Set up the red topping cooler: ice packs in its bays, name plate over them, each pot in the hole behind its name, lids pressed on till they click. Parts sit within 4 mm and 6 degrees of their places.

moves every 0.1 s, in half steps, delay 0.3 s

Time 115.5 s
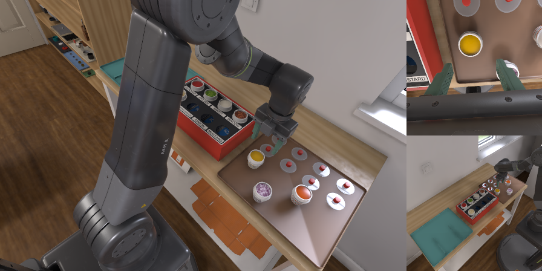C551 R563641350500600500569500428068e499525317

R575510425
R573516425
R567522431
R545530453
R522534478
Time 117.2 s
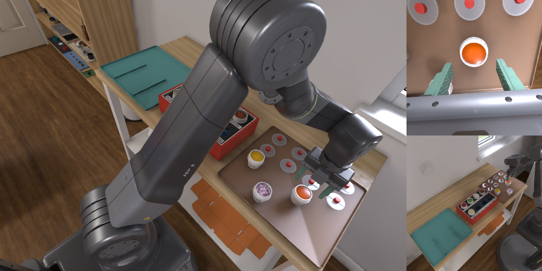C551 R591651324500600500569500428068e520533311

R500528502
R500546504
R500556504
R498546502
R498528500
R498512498
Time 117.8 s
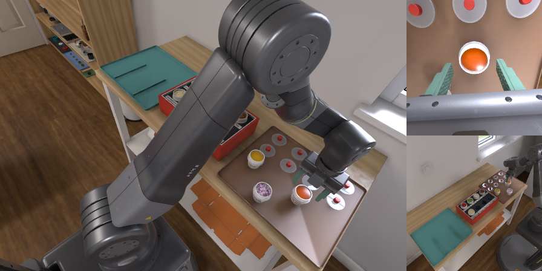C551 R591660325500600500569500428068e525537314

hold
R498498500
R498496500500500500478
R498498500
hold
hold
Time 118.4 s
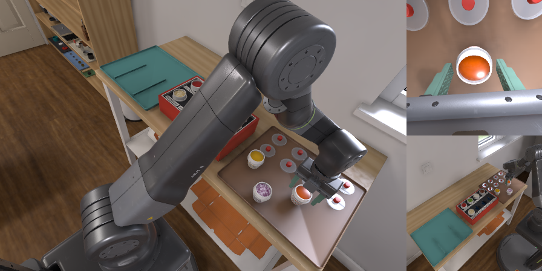C551 R591664324500600500569500428068e527539315

hold
hold
hold
hold
R498480500500500500490
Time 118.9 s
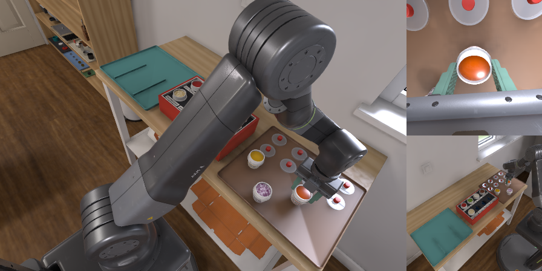C551 R591664324500600500569500428052e527539315

R494456502
R482432514
R466422528
R447434549
R431454565
R423472573
R421480573
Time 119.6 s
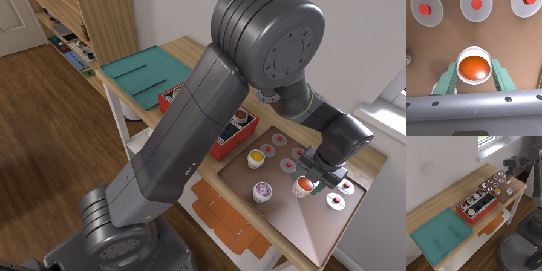C551 R587650329500600500569500428052e515531314

R421484573
R419484573
R419486573
R419486573
R421484573
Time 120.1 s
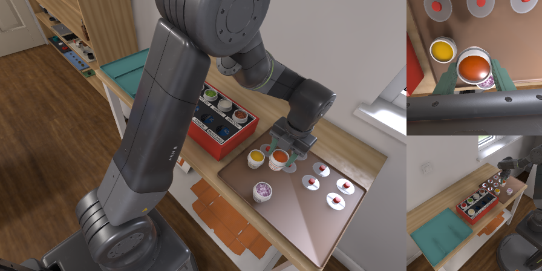C551 R566643348500600499569499428052e500525318

R421484573
R421486573
R421486573
R421484573
R421484573
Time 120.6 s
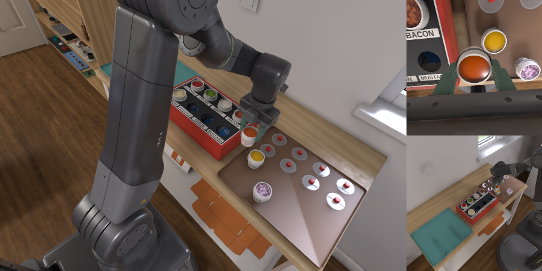C551 R545640368500600499569499428052e489523323

R421484573
R423486573
R423486573
R421488575
R421494573
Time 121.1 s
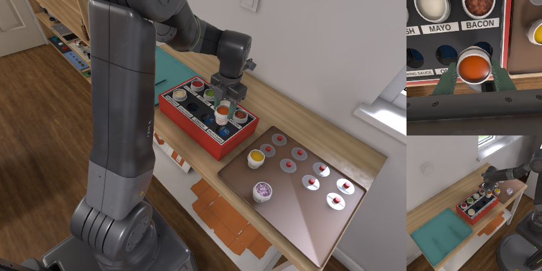C551 R524636388500600499569499428052e479523328

R427502567
R451516545
R476528522
R492520506
hold
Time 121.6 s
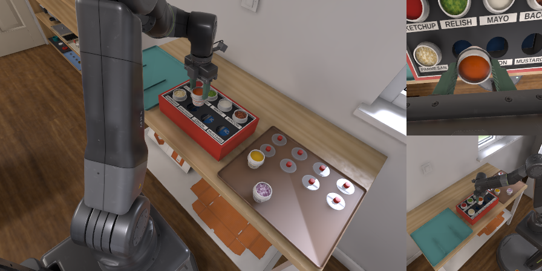C551 R503635408500600499569499428052e473527337

hold
hold
hold
hold
R502498494
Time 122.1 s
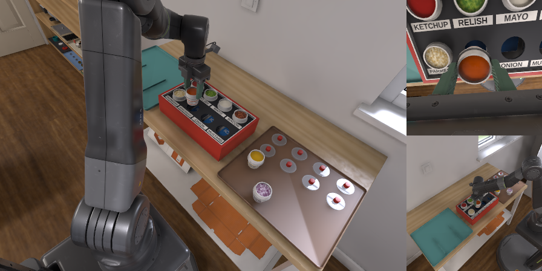C551 R502639410500600500569500428052e473528339

R504498494
hold
R500498496
hold
hold
R500516498
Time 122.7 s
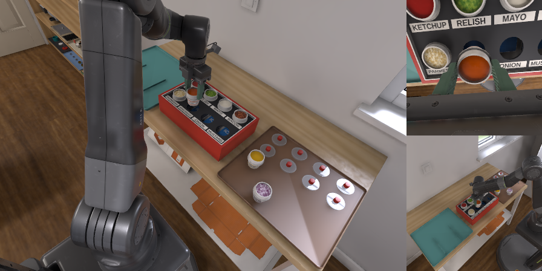C551 R502639409500600500569500428052e473527339

R500536498
R500554498
R500558498
R500546496
R500530496502500500510
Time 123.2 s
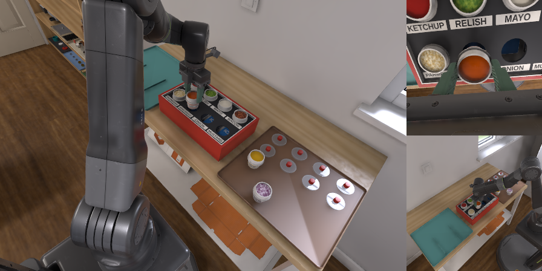C551 R502646409500600500569500428052e473530343

R500512496502500500508
R500504496
R500500498
hold
hold
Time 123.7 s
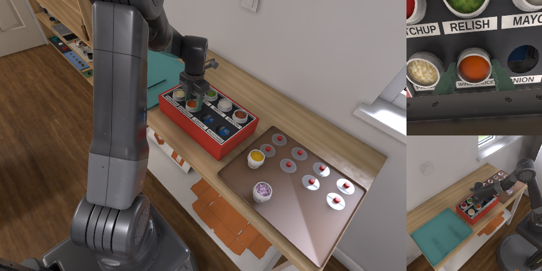C551 R502653409500600500569500428060e474532346

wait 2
R500478496
R502454494
R510430484
R520418468500500500508
R537438442
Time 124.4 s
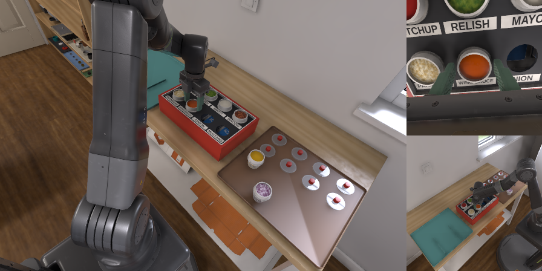C551 R502649409500600500569500428060e474531344

R553470417
R561494407
R563502405
R563506405
R561508405
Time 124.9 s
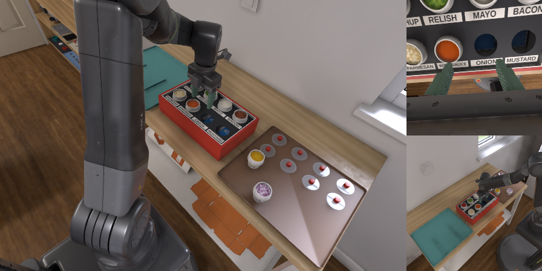C551 R513637393499600500569501428068e476523328

R561510405
R561510407
R563508407
R563508405
R563510405
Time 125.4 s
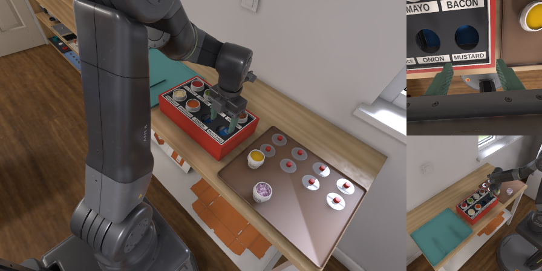C551 R530639368499600501569501428068e482520318

R561510407
R561510407
R561512407
R561518409
R557524415
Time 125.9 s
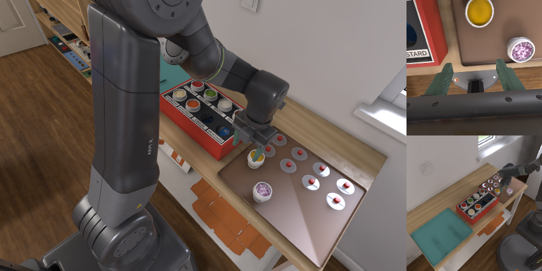C551 R547642343499600501569501428068e488519310

R539532442
R520536470
R506524490
R502508498
hold
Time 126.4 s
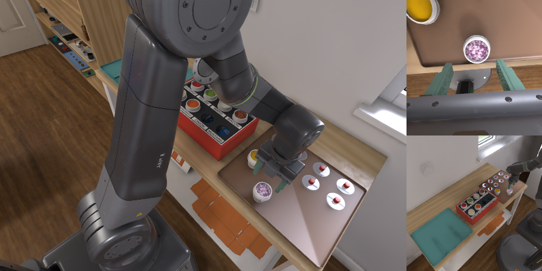C551 R559649325499600500569501428068e499522308

hold
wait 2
R496500502
R496500504
hold
hold
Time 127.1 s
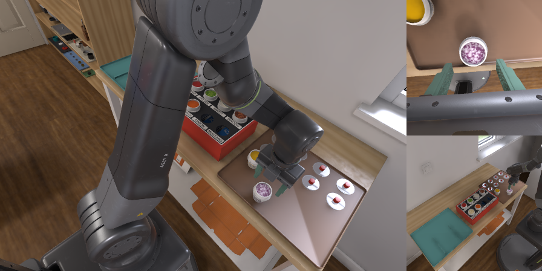C551 R559651325500600500569500428068e500523309

hold
R500512500
R500528500
R502546502
R502556502
R502546502
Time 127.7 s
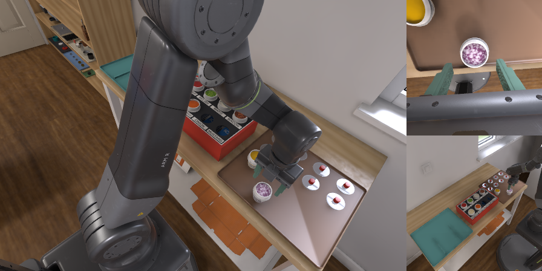C551 R559654325500600500569500428068e502524310

R500528500
R498512500
hold
hold
R498498498500500498478
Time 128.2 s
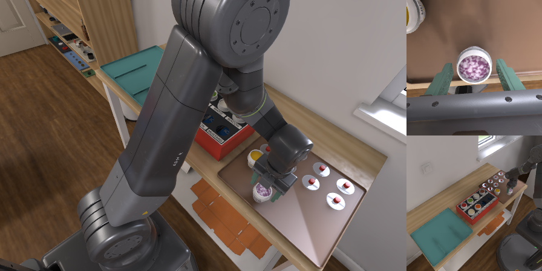C551 R560664326500600500569500428068e510528315

R498500498
R498500500500500500500
hold
hold
hold
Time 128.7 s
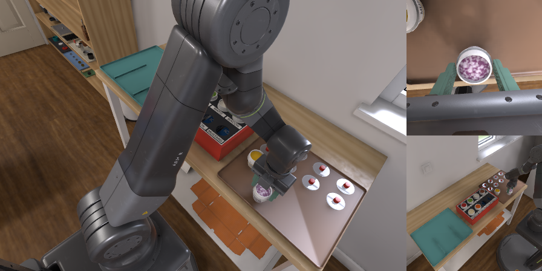C551 R560664326500600500569500428052e509528315

hold
R498500500500500500490
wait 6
R498482500
R498460500
R492432508
R484416520
R469424544
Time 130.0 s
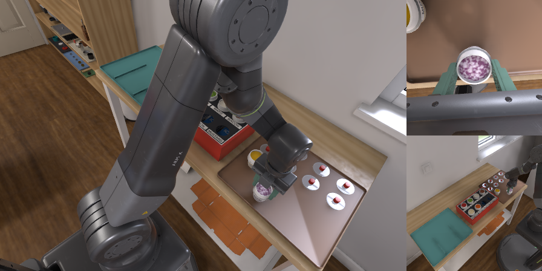C551 R560660326500600500569500428052e507526313

R455446569
R447464583
R445474587
R443480587
R443482587
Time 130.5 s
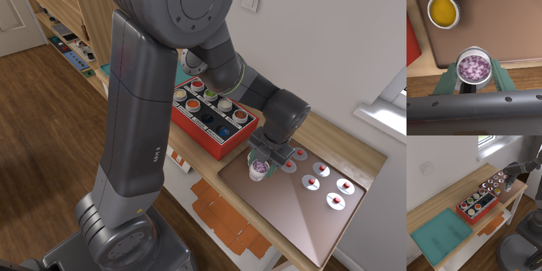C551 R551643340500600499569499428052e491520311

R443482587
R443482589
R443482589
R445482587
R445484587
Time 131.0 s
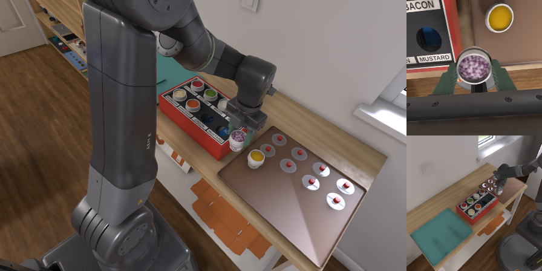C551 R536638363500600499569499428052e483520316

R443486587
R443492587
R447502581
R465516554
R484526526
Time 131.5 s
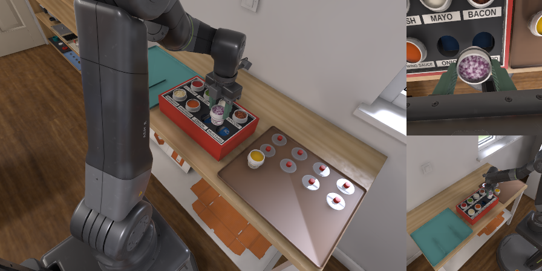C551 R521635387500600499569499428052e478522325

R496518506
hold
hold
R500498498
hold
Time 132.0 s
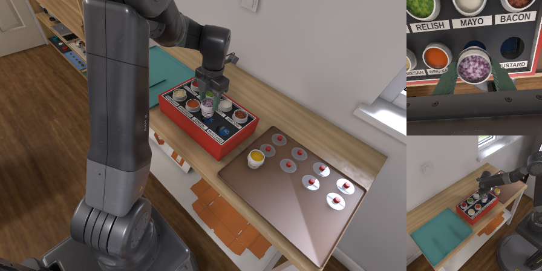C551 R516639395500600500569500428052e478524331

hold
R500498496
R502498496
R502498496
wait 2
R498516498
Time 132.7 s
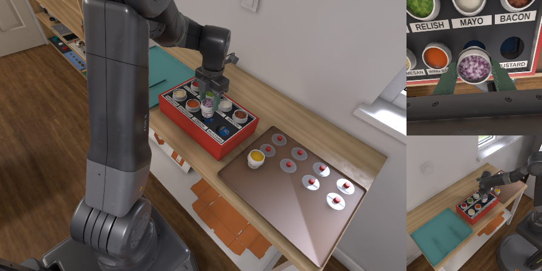C551 R516639395500600500569500428052e478524331

R498538498
R500554498
R500558496
R500546496
R500530498502500500510
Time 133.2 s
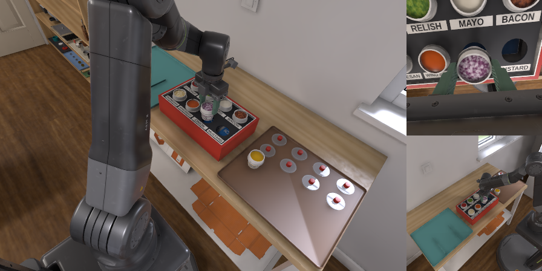C551 R516646395500600499569500428052e479527335

R500514498502500500508
hold
hold
hold
hold
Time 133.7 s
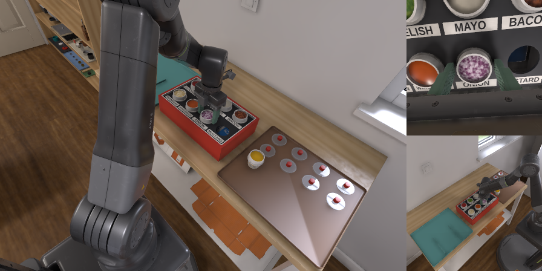C551 R516654395500600500569500428062e481529340

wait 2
R500480498
R500458496
R500428494
R508412490500500500508
R534428468
R561460443
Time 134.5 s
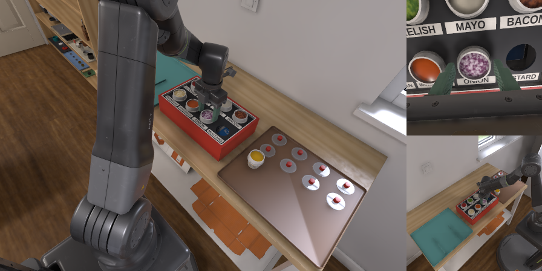C551 R516648394500600500569500428060e479526334

R575490431
R579508429
R579520429
R577522429
R577524429
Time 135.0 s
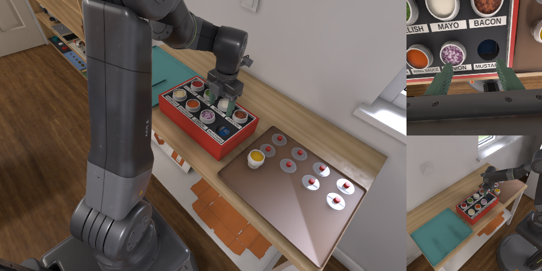C551 R529636383500600501569501428068e483522324

R577526429
R575532431
R567538437
R546540457
R522536480
